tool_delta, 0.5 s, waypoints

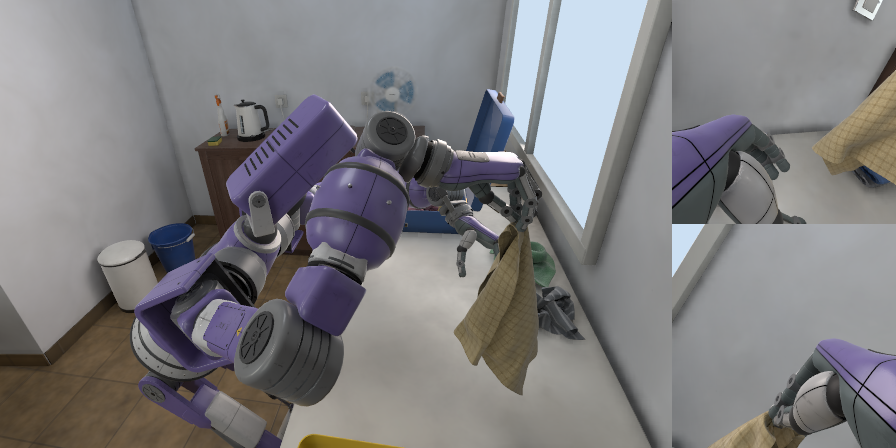R 240 286 498, 50 87 -6, 86 -50 -12, 0, tips 14 46 124, 22 49 125, 6 54 126, -13 47 122. L 275 538 688, -29 65 -70, -92 0 38, 50, tips 15 -15 124, 21 -79 125, 4 -79 125, -13 -79 122. Base. Camera 690, -4 49 87, 100 7 0

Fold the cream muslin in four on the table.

R496506501506493514500t506535480i497479490m500487493r500500500 L510507505513505491501t500500500i500500500m500500500r500500500 B500500500
